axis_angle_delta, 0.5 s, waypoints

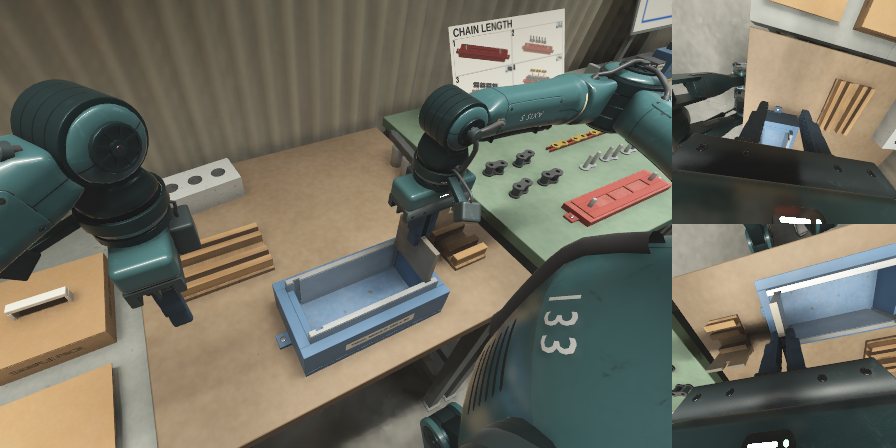R 358 -96 158, 0 0 -100, 7 100 0, 8. L 376 258 230, 0 1 -100, 100 -7 0, 44. Base. Camera 107 212 572, 59 -36 -72, -50 -87 2

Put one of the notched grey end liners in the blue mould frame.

right position: 0.0 0.0 -2.2; gripper: 0.0
left position: 0.0 0.0 0.0
base: 0.0 0.0 0.0
